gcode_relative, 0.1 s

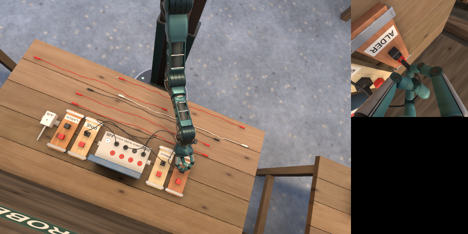R 613 309 98, 71 40 -58, 49 30 82, 15, tips 0 29 105, 8 5 149, -7 4 149. Base. Camera 728 119 1194, -31 5 -95, -34 93 16

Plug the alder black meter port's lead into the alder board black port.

G91 G1 X0.0 Y-0.3 Z-1.0 A0.0 B0.0 C0.0 S15.5
